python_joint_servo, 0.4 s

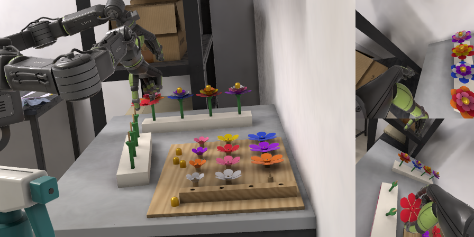R joints 78 84 -68 127 83 -64 20, 406 -296 166, 0 -1 -100, 91 42 0, 44, tips 15 6 124, 15 86 125, 7 43 71, -10 41 63, -22 40 57. L joints 98 12 -81 64 -117 80 -128, 646 36 236, 0 0 -100, -100 0 0, 96, tips 15 12 123, 21 -106 124, 4 -106 125, -13 -107 122, -28 -104 102. Torso joints 381. Base. Camera -398 -1589 482, 56 79 -24, 80 -59 -10
right.servo_j([1.367, 1.472, -1.190, 2.223, 1.441, -1.116, 0.353])
right.gripper.move(0.044)
right.move_thumb(0.015, 0.006, 0.124)
right.move_index(0.015, 0.086, 0.125)
right.move_middle(0.007, 0.043, 0.071)
right.move_ring(-0.010, 0.041, 0.063)
right.move_little(-0.022, 0.040, 0.057)
left.servo_j([1.709, 0.216, -1.413, 1.121, -2.037, 1.394, -2.235])
left.gripper.move(0.096)
left.move_thumb(0.015, 0.012, 0.123)
left.move_index(0.021, -0.106, 0.124)
left.move_middle(0.004, -0.106, 0.125)
left.move_ring(-0.013, -0.107, 0.122)
left.move_little(-0.028, -0.104, 0.102)
torso.move(0.381)
base.move(0.000, 0.000, 0.000)

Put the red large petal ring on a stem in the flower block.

right.servo_j([1.343, 1.513, -1.195, 2.347, 1.375, -1.085, 0.467])
right.gripper.move(0.029)
right.move_thumb(0.015, 0.009, 0.124)
right.move_index(0.015, 0.083, 0.125)
right.move_little(-0.021, 0.040, 0.058)
